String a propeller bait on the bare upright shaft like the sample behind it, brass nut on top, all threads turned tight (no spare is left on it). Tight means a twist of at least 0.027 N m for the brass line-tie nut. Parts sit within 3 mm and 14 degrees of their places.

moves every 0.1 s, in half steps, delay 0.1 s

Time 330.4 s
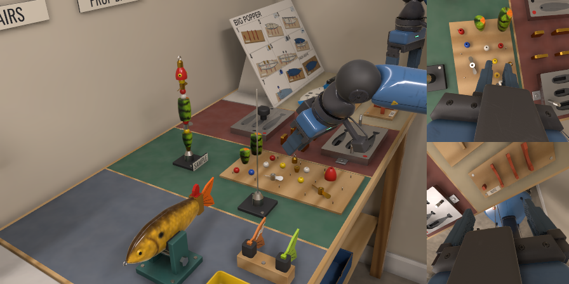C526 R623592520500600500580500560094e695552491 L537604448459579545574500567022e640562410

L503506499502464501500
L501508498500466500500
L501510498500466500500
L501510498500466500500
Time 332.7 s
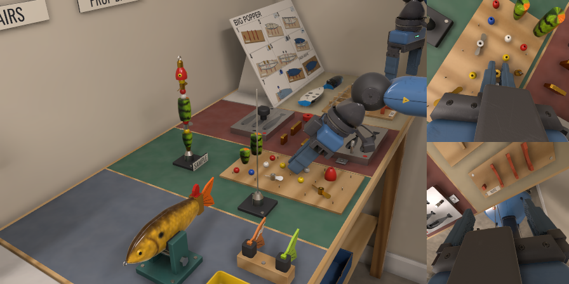C526 R623592520500600500580500560094e695552491 L538616447440579514523500597012e647563410

L500500500500500500505
L500494500
L501464498
L499432497
L496410494
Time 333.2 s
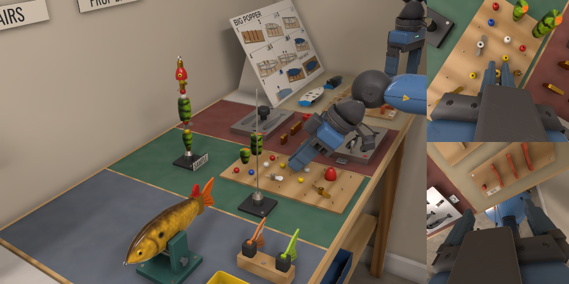C526 R623592520500600500580500560094e695552491 L538613447440579514523500597012e647563410

L491400490
L489398485
L486400481
L481402477
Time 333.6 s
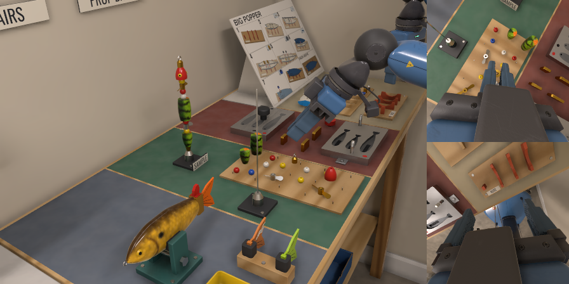C526 R623592520500600500580500560094e695552491 L536589444440579514523500597012e643563411

L476402473
L472406467
L468410462
L460418454500498500500
